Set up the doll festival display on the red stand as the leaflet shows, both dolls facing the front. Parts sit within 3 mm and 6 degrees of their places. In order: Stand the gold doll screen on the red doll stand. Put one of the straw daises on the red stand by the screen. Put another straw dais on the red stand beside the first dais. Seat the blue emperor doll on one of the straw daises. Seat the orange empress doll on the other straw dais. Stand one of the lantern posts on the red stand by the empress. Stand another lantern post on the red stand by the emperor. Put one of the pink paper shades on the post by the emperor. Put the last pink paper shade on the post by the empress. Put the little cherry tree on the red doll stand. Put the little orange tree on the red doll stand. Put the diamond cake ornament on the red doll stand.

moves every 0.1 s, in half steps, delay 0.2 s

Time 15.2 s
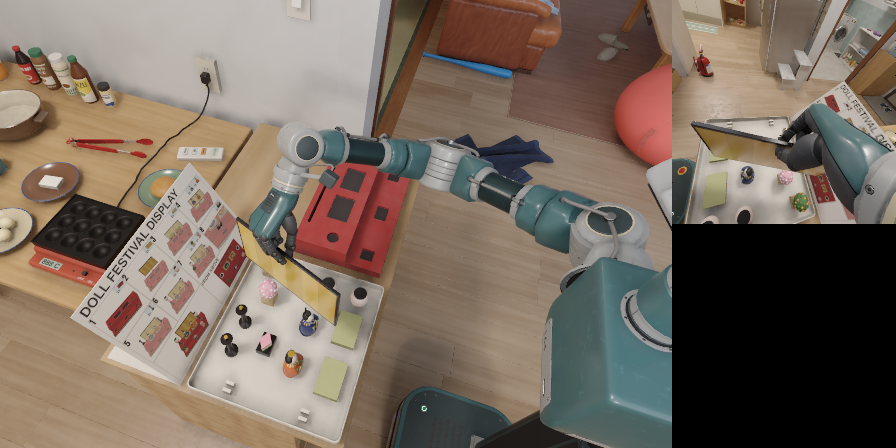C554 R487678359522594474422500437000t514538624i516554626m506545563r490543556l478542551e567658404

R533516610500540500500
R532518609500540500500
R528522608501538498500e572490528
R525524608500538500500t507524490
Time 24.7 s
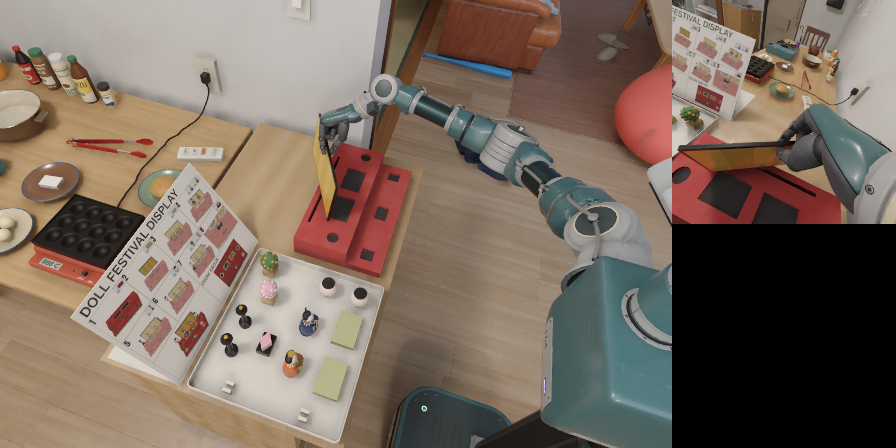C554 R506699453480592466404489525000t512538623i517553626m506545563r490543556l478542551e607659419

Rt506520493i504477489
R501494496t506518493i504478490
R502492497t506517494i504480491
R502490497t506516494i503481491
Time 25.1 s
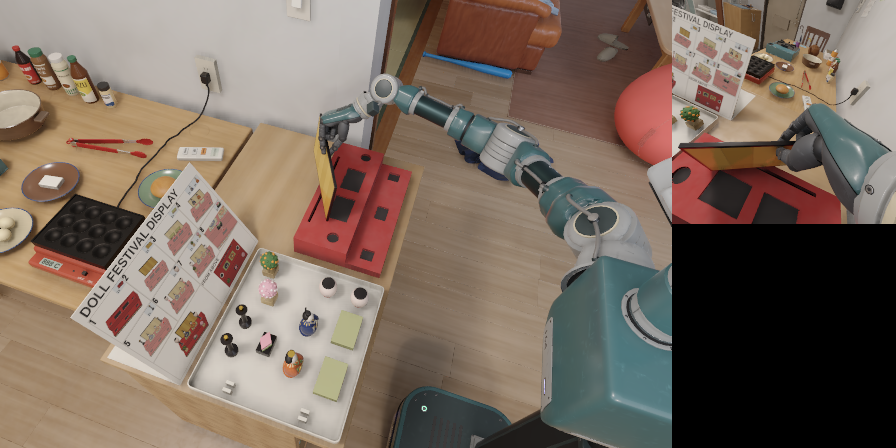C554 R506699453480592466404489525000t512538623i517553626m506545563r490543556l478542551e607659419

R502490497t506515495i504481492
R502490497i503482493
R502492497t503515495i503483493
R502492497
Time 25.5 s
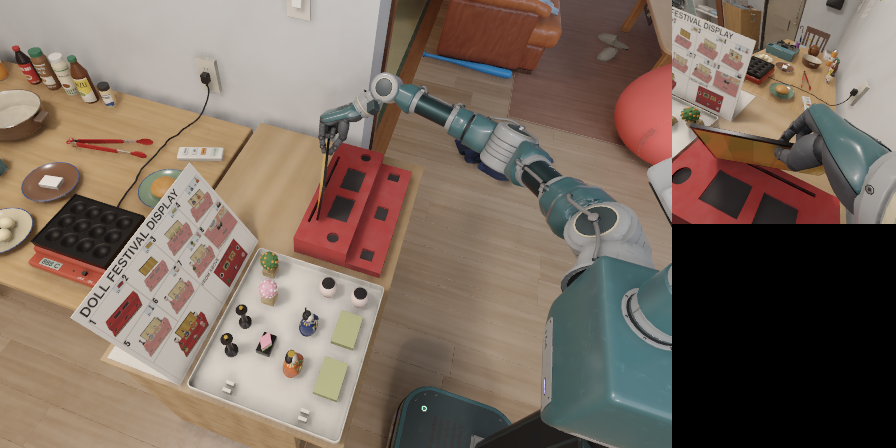C554 R506698453480592466404489525000t515537624i516553625m506545563r490543556l478542551e607659419

hold
hold
Rt506515495
hold
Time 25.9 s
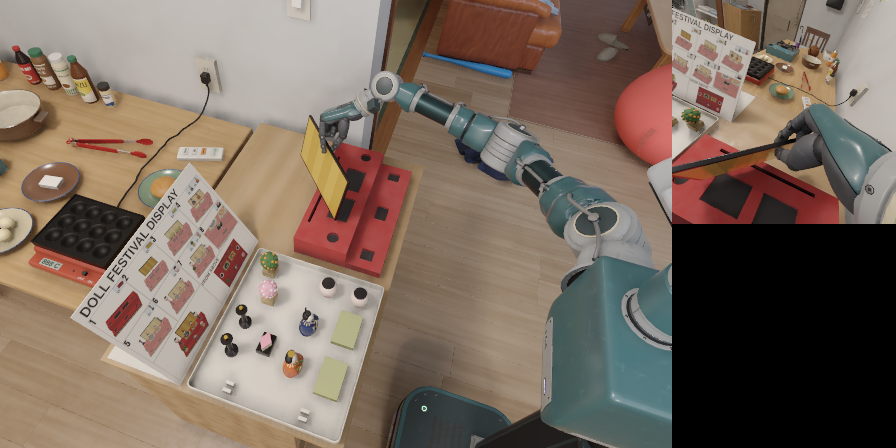C554 R506697453480592466404489525000t514538624i522552626m506545563r490543556l478542551e607659419

Rt507515495
hold
hold
R502496497500502500500
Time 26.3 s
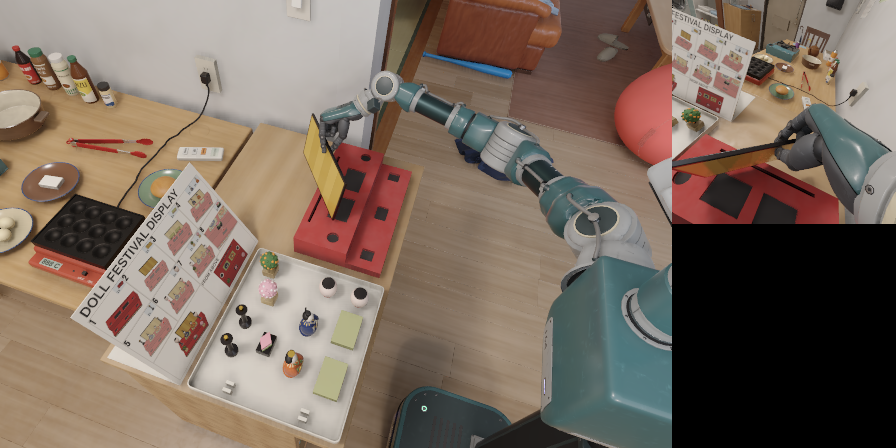C554 R506697453480592466404489525000t514537624i522552626m506545563r490543556l478542551e607659419

R502496497500504500500t507515495
R502498497501506498500
R501498496500510497500
R501498496500514497500t508515494
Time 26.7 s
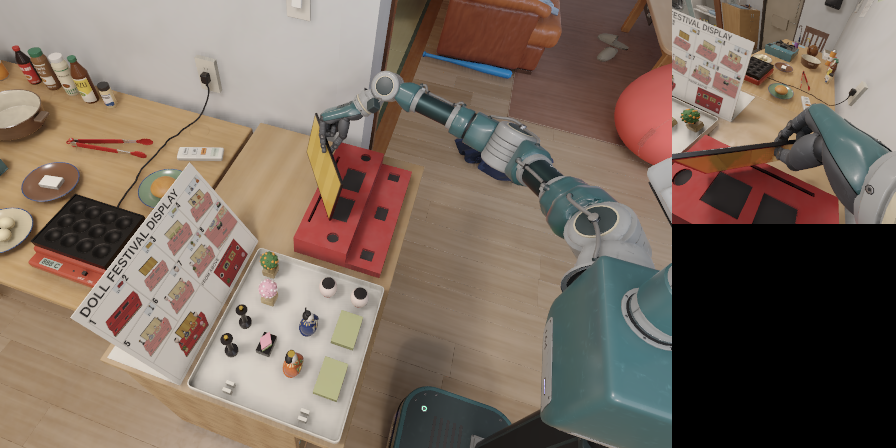C554 R506697453480592466404489526000t515537624i522552626m506545563r490543556l478542551e608659419

R502498497499516494500
R502500497499520494500
R501498496499522494500
R501500496501524496500t504515495
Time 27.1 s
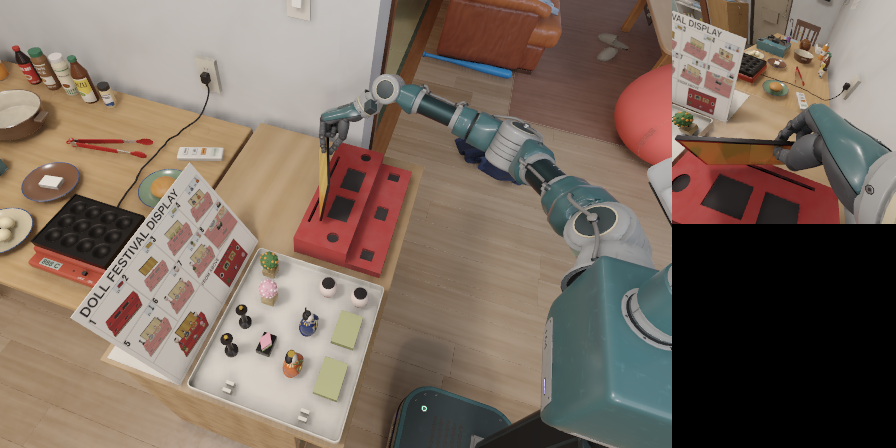C554 R506697453480592468406491534000t517537624i522552626m506545563r490543556l478542551e610658420

R501498496501526493500
R502500497501526493500
R502498497501528493500t504517494
R501500496501528493500
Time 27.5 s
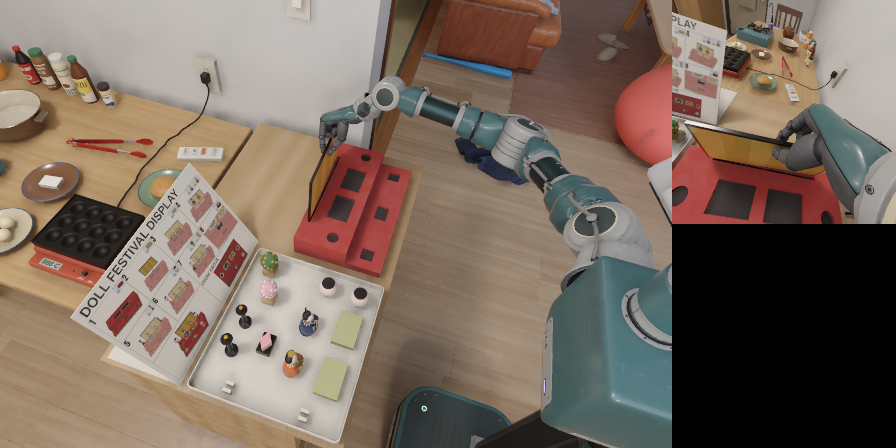C554 R506698453479593471413495549000t518536624i522552626m506545563r490543556l478542551e613656420

R501498496499526494500
R501500496498524493500
R502500497498524493500
R501500496501522493500
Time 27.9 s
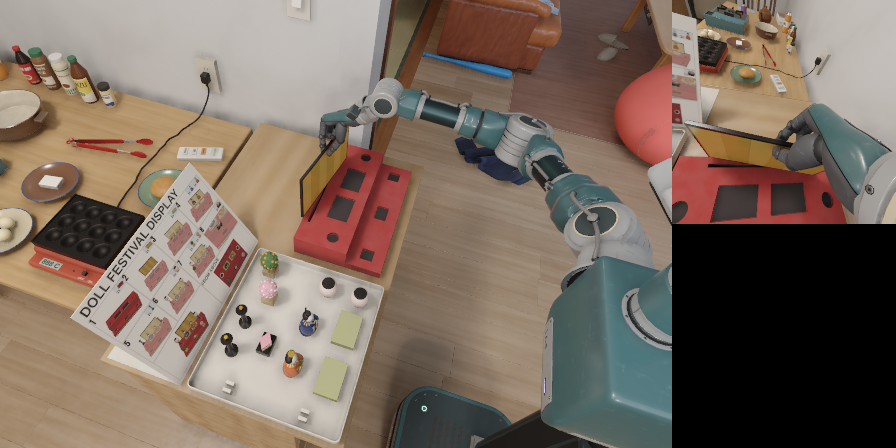C554 R506698453478594475424499565000t518536624i522552626m506545563r490543556l478542551e614655421

R502500497501518496500
R501498496501514496500
R502498497500512497500
R501498496500510497500
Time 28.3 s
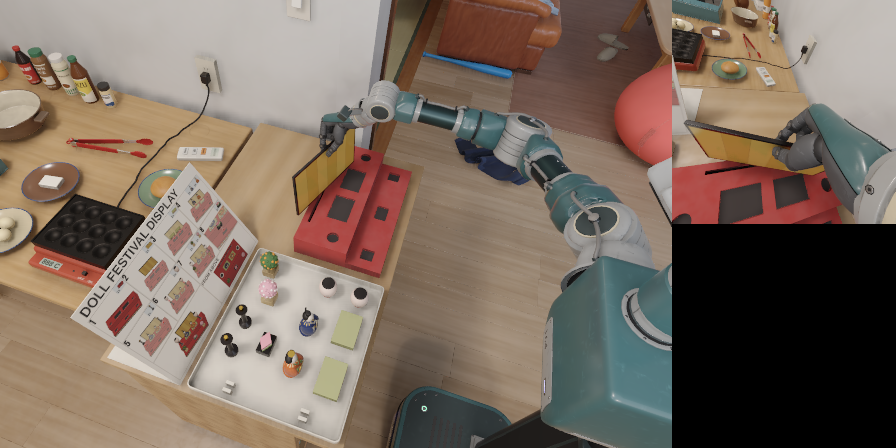C554 R506699453479595478434503575000t518536624i522552626m506545563r490543556l478542551e613655421

hold
hold
hold
hold
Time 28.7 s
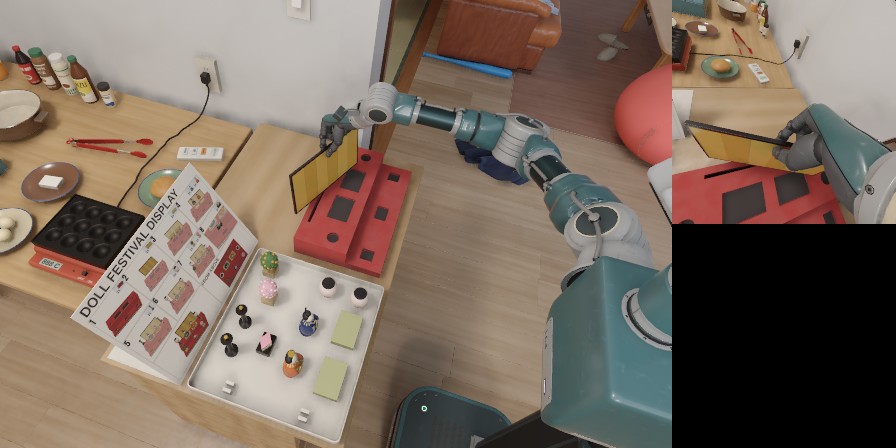C554 R506699453479596479440504580000t518536624i522552626m506545563r490543556l478542551e612655421

hold
hold
hold
hold
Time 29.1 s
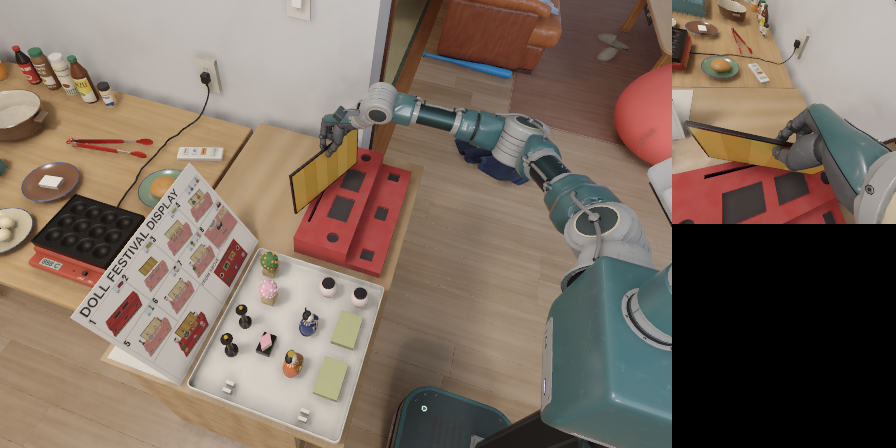C554 R506699453479596479440504580000t518536624i522552626m506545563r490543556l478542551e612655421

hold
R502496497500498500500
R501496498502494501500
R501498498500488503500
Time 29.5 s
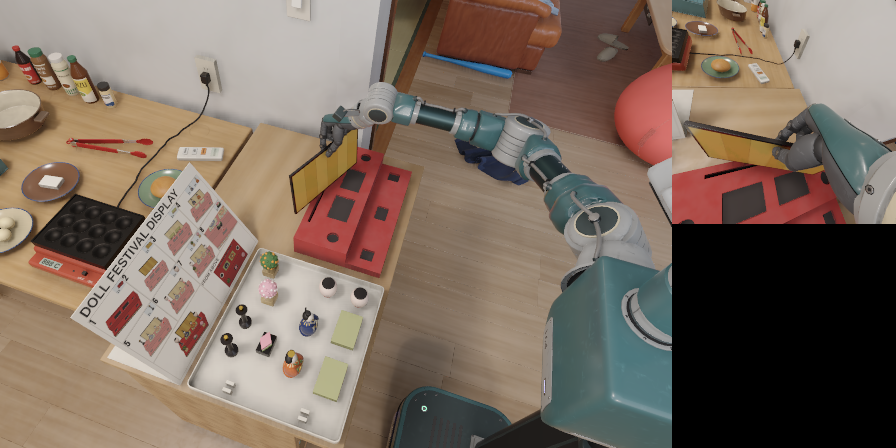C554 R506699453479596479440504580000t518536624i522552626m506545563r490543556l478542551e612655421

R501498498500482503500
R501498498502480504500
R500498500502478504500
R501500498502478504500
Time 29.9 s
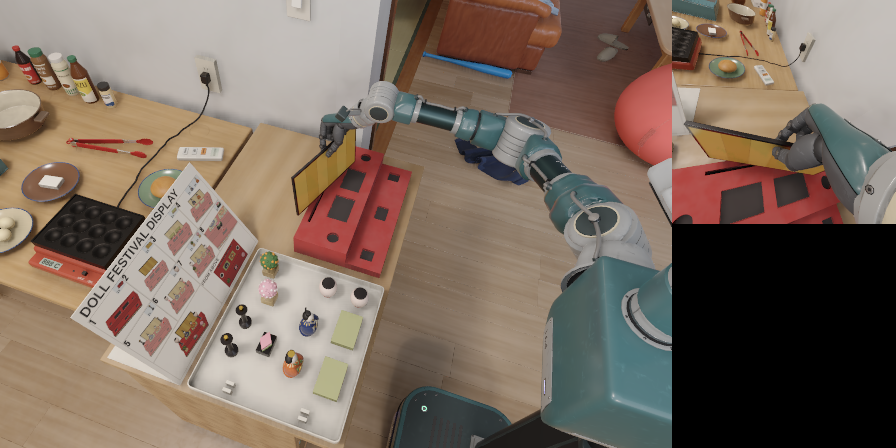C554 R506699453480595478434503575000t518536624i522552626m506545563r490543556l478542551e613655421

R501498498500480503500e494498501
R500498497500482503500
R500498500502484504500
R500498497502486504500
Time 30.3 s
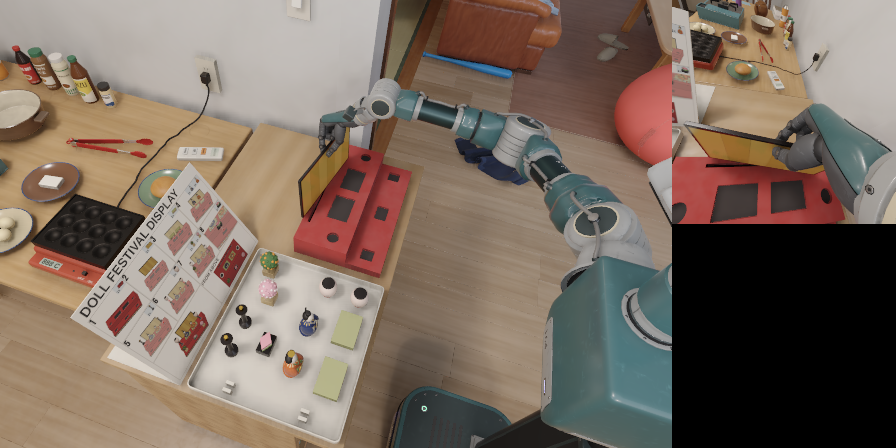C554 R506699454481595476423501564000t518536624i522552626m506545563r490543556l478542551e613655421

R501498498500488503500
R501498496500490503500
R502500497499492502500
R502500497500494500500
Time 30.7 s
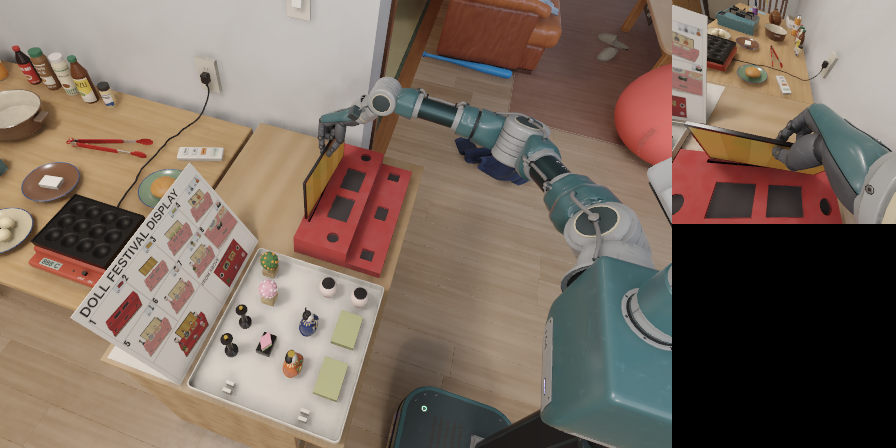C554 R506699454481595474417499556000t518536624i522552626m506545563r490543556l478542551e612655421

R501498498500494500500
R500496497502496501500
hold
R502496497
